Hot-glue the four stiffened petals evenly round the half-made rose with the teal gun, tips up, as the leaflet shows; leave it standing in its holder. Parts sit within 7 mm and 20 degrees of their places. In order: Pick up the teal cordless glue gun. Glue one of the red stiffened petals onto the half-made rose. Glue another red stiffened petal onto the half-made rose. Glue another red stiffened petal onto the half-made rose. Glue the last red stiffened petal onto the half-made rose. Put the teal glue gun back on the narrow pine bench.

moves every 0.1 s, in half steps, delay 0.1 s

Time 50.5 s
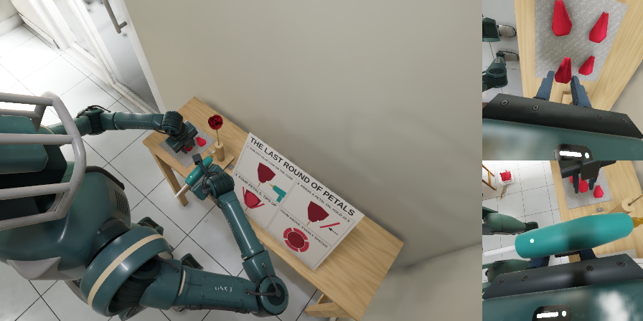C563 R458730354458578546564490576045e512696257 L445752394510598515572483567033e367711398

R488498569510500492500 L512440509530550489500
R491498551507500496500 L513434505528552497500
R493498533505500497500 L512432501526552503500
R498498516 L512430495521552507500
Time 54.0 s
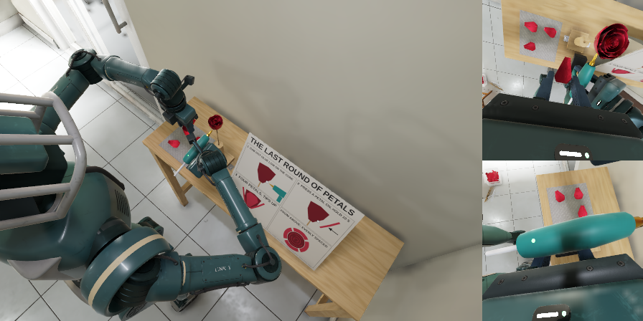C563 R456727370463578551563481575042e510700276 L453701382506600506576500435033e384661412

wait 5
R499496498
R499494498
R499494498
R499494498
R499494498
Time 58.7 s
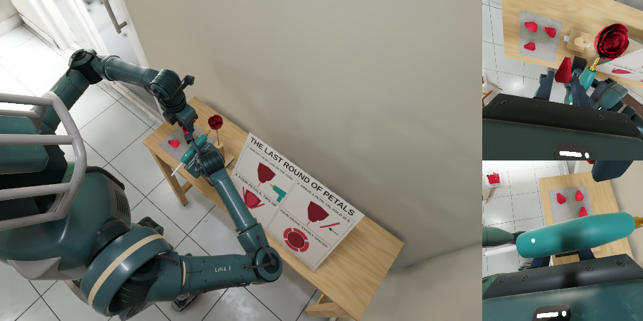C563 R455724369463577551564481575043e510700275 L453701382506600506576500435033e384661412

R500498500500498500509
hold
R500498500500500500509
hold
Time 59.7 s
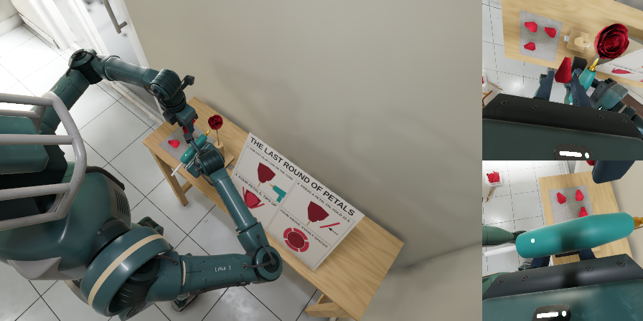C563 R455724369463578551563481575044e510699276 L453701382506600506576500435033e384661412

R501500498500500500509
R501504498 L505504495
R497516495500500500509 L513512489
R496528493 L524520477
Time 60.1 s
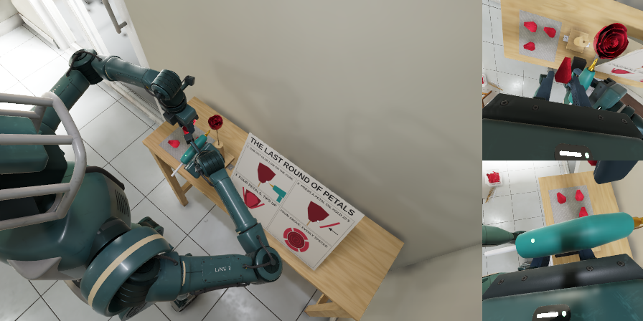C563 R455725369463577551563481575044e510700275 L453701381506600506576500435033e384661412

R496534491500500500509 L535528468
R496532493 L542532467
R497526495500500500509 L543534476
R497516497 L538528487
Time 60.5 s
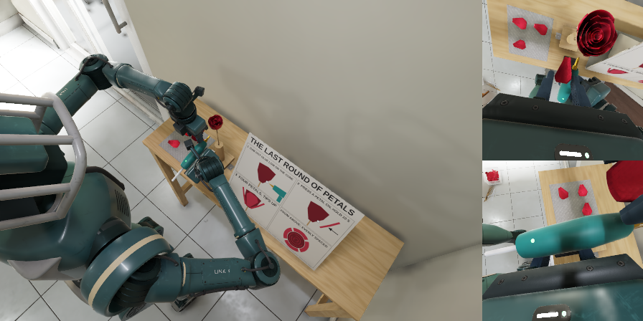C563 R454732367463577551563481575044e509702273 L461707376505600506576500435033e391663408

R499506498500500500509 L529520499
L517512505
R500498500500500500509 L507506504
hold
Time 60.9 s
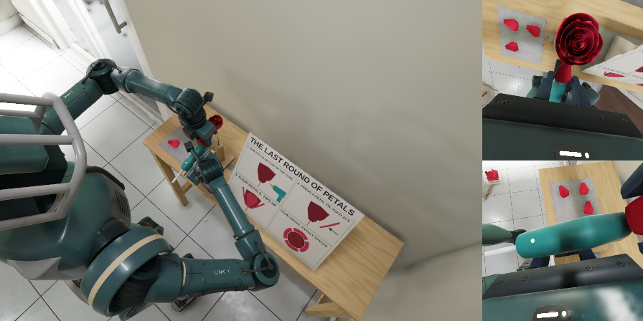C563 R454733367463577551563481575044e509703272 L466711375505600506576500435033e396665405

hold
hold
L507498506
L510498511
L511496513
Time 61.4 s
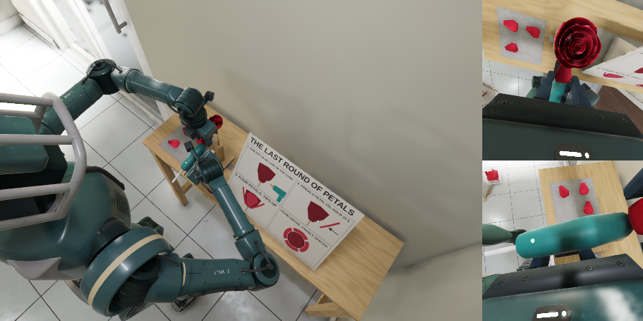C563 R454733367463577551564481575044e509703272 L467711376506600506576500436033e397665405

L508492510
L505488505
L503486503
L501486502
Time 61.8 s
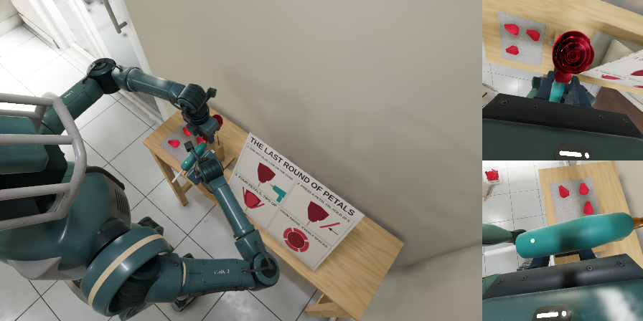C563 R454733367463577551563481575044e509703272 L468709378506600506576500435033e397665405

L501486502
L503486505
L505486505
L505488505
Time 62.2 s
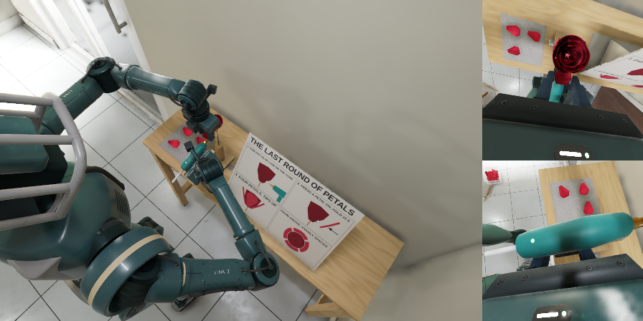C563 R454733367463577551563481575044e509703272 L469706379506600506576500435033e398663405

L505490505
L505488505
L507488506
L506490508
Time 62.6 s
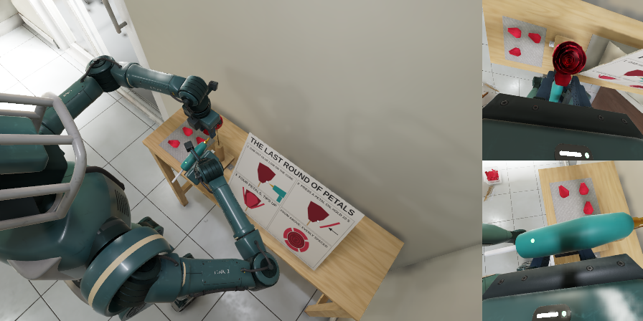C563 R454733367463577551563481575044e509703272 L470704380506600506576500435033e398662404

L508492508
L508492508
L506494508
L503496505
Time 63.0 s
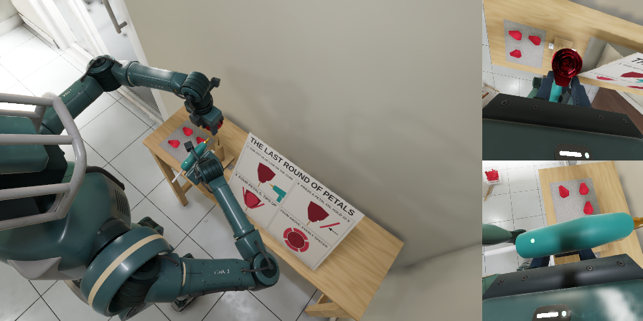C563 R454733367463577551564481575044e509703272 L472702381506600506576500435033e399660404

L501498502
hold
hold
R505482503
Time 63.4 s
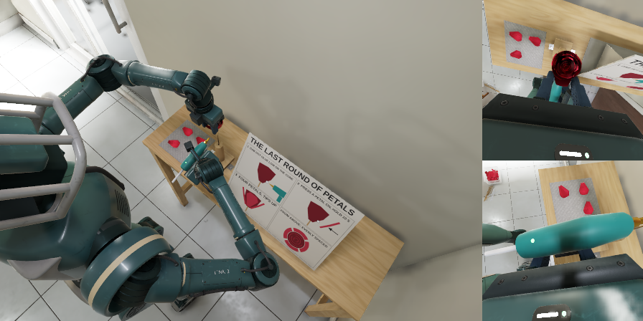C563 R454733367463577551563481575044e509703272 L472702382506600506576500435033e399660404

R508468508
R511464513
R511472513
R511482513
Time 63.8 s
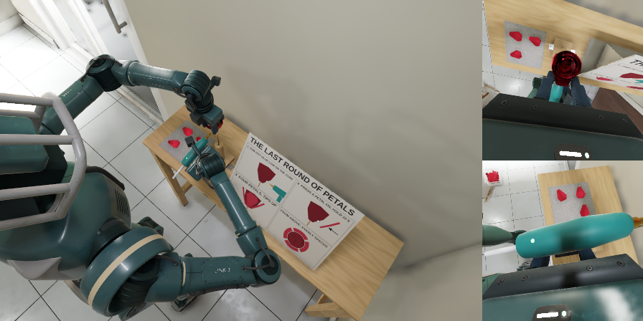C563 R455728369463577551563481575044e510701274 L472702382506600506576500435033e399660404

R508492510
hold
hold
hold
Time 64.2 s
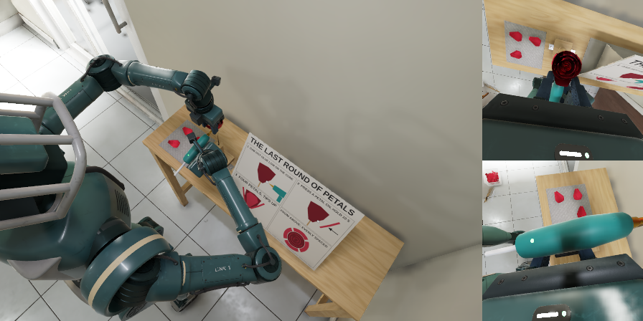C563 R457727371463577551563481575044e510700276 L472702382506600506576500436033e399660404

R501498502
R503498503 L500500500500502500506
hold
L500500500500500500500
hold
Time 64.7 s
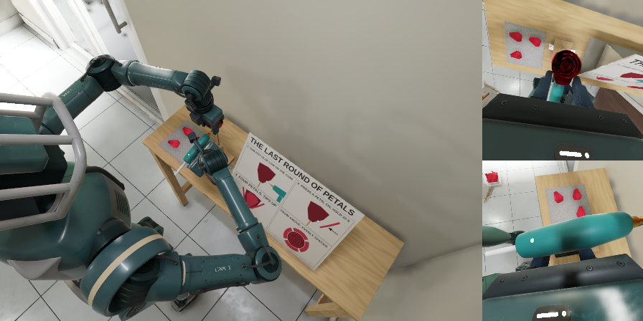C563 R457727371463577551563481575044e510700276 L472702382506600506576500435039e399660404

hold
hold
hold
hold
R501498502
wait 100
R491502487
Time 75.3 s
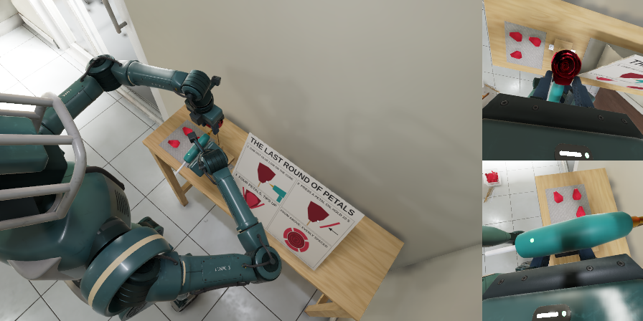C563 R457727371463577551563481575044e510700276 L472702382506600506576500435040e399660404

R481508477
R478518474 L501502498498494501500
R482522481 L499502496497488503500
R490516489 L500502492495480505500
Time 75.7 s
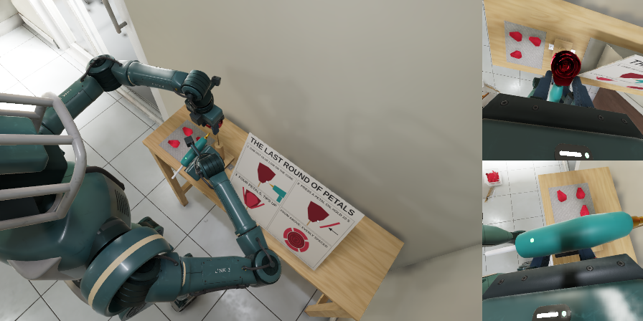C563 R454728368463577552564481575044e510701274 L472702382505600506577500436039e399660404

L503504490492474506500
L504504491490468506500
L506502491493464504500
L508500494496464501500
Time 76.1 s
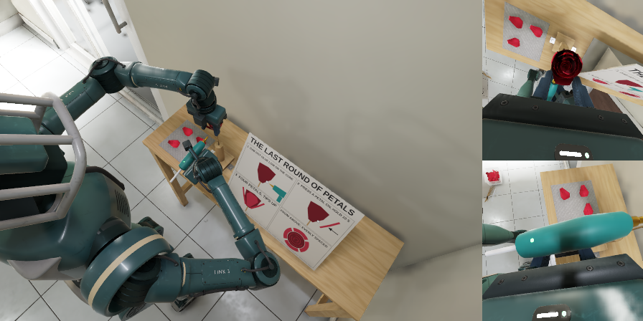C563 R453730366463577551563481575044e509702273 L472702380501600501587500451039e402661402

L509500496500464500500
L509500496500464500500
L509500498500464500500
L509500498500462500500
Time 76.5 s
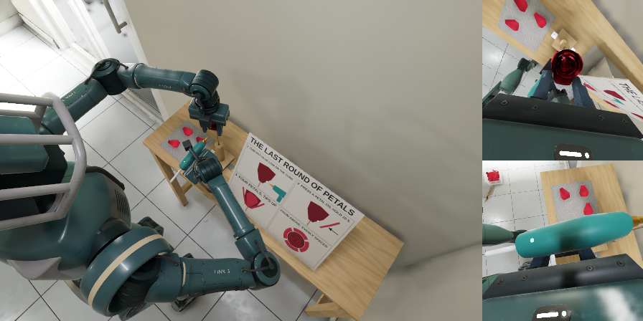C563 R453730366463577551563481575044e509702273 L474703379500600500597500475039e403661401

L511500499500462500500
L511500499500462500500
L510500501500464500500
L510500503500464500500
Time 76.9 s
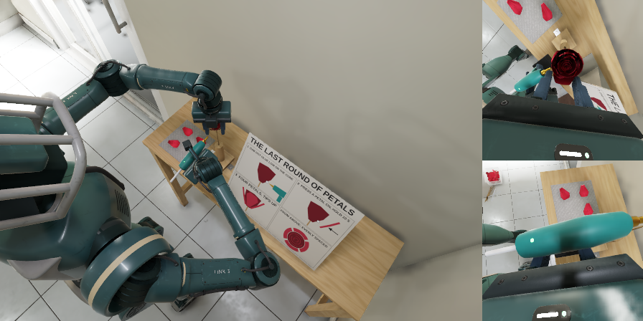C563 R453730366463577551563481575044e509702273 L476703379500600500600500502039e405661399

L510500503500462500500
L510500503500462500500
L510500503500464500500
L510500503500464500500
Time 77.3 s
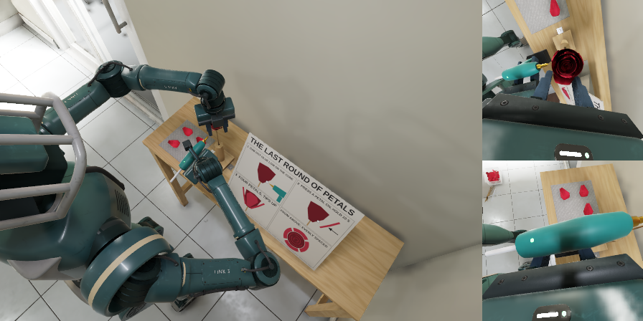C563 R453730366463577551563481575044e509702273 L478703379500600500596500529039e407661398

L510500503500464500500
L509500504500462500500
L507500506500464500500
L507500506500464500500
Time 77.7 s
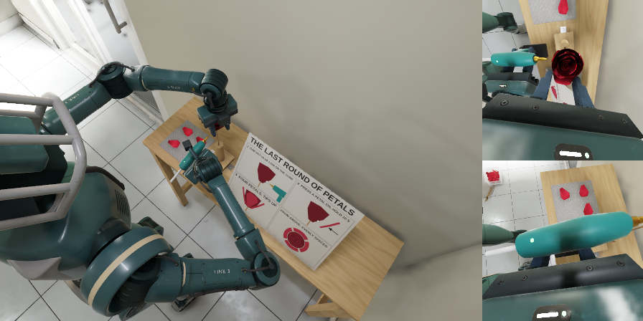C563 R453730366463577551563481575044e509702273 L480703380500600500585500553039e408660397

L507500506500464500500
L507500506500466500500
L505500505500472500500
L505500505500480500500
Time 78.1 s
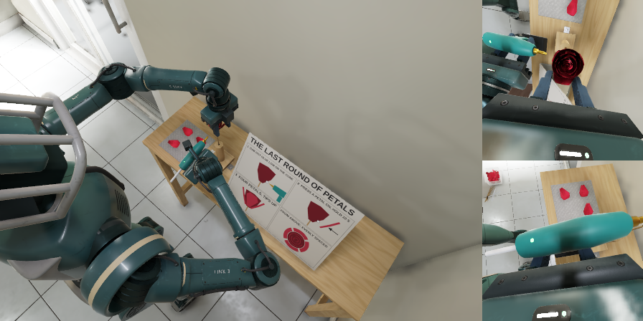C563 R453730366463577551563481575044e509702273 L482703381500600500568500573039e409660396

L503500503500486500500
hold
hold
L505498495501500498507
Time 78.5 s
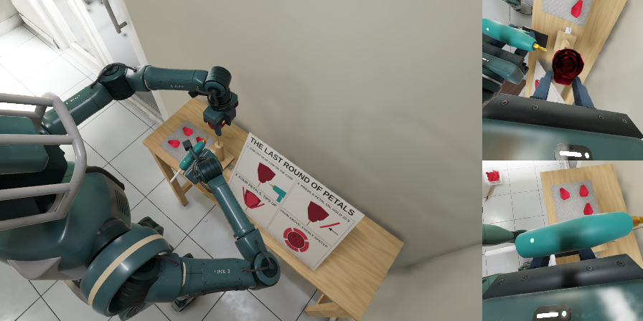C563 R453730366463577551563481575044e509702273 L482703382499600500560500580039e410660395

L513492491501500498511
L513466489500500500500
L506442493500500500500
L485434502508502494500
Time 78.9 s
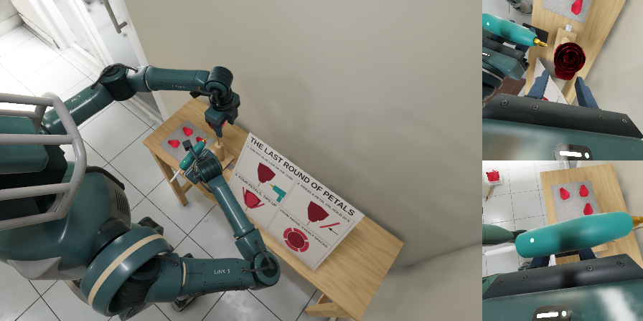C563 R453730366463577551563481575044e509702273 L484700381500600500560500580050e411658394

L464440511516504488500
L445458521523504481500e430464554
L434476524526504478500
L423494527528506478500
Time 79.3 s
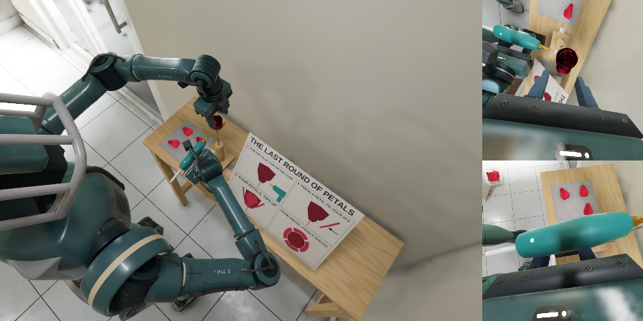C563 R453730366463577551563481575044e509702273 L478688383508599510561487578050e404651399

L422508531528506480500
L424532536523506483500
L430556538517508490500e418546538
L443580537509508498500
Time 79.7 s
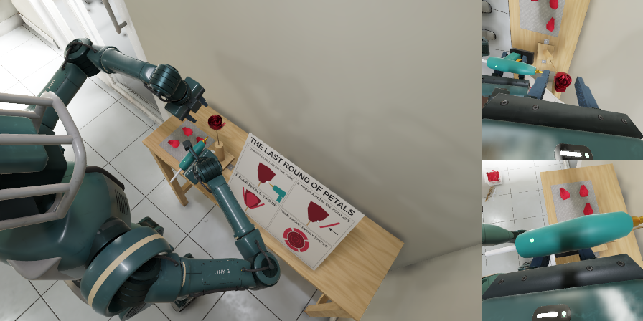C563 R453730366463577551563481575044e509702273 L462689389524593528560463571050e385651411

L460594535501508504500
L476602529494506509500
L485604525491506512500
L494606523488504513500
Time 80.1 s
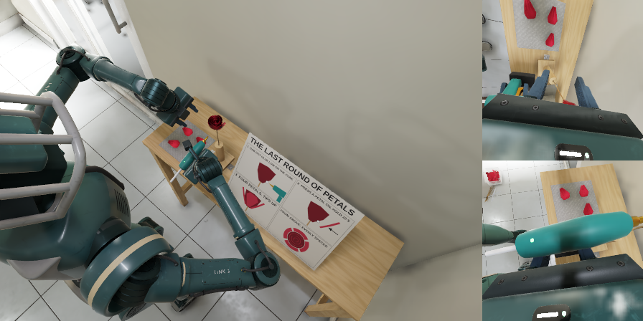C563 R453730366463577551563481575044e509702273 L453708396525593529564462567050e373663415

L500608525486504513500
L507608522484504512500e510542492
L509606519484504514500
L510606517486504515500
